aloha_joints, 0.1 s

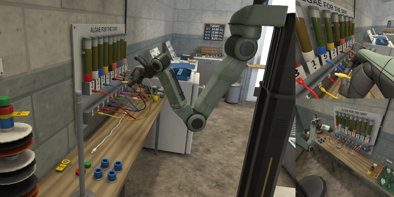R joints -20 21 132 -50 -107 72, 615 24 1074, 63 4 -78, 24 -96 13, 2, tips 22 40 128, 25 67 131, 8 54 76, -13 51 67. Torso joints 593. Camera 252 1183 1400, 20 -93 -31, -97 -23 5
[-0.348, 0.358, 2.303, -0.866, -1.862, 1.248, 0.02, 0.022, 0.040, 0.128, 0.025, 0.067, 0.131, 0.008, 0.054, 0.076, -0.013, 0.051, 0.067, 0.593]

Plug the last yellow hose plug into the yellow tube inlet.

[-0.224, 0.422, 2.234, -0.804, -1.869, 1.277, 0.00, 0.024, 0.049, 0.124, 0.027, 0.057, 0.126, 0.008, 0.054, 0.076, -0.013, 0.051, 0.068, 0.593]
